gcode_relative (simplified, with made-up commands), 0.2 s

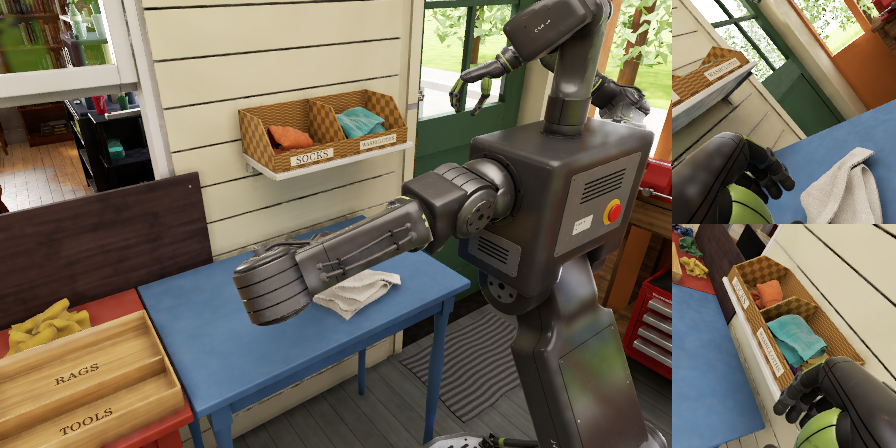R 446 -235 1228, 13 16 -98, 69 70 21, 28, tips 15 25 124, 21 68 125, 4 68 125, -12 68 121, -27 70 109. L 373 226 934, 25 -40 -88, -44 76 -47, 28, tips 15 -25 124, 21 -68 125, 4 -68 125, -12 -69 122, -27 -71 109. Base. Camera -411 733 1536, 75 -48 -46, -54 -84 -2

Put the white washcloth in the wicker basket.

T1 G91 G1 X0.0 Y0.0 Z0.0 A0.0 B0.0 C0.0 S28.1
T2 G91 G1 X0.8 Y0.4 Z-2.0 A0.7 B-0.1 C-0.4 S30.6
T2 M100 (thumb) 0.1 2.1 0.0
T2 M100 (index) 0.0 -2.1 0.0
T2 M100 (middle) 0.0 -2.1 0.0
T2 M100 (ring) 0.0 -2.2 -0.5
T2 M100 (little) 0.0 -2.0 0.0
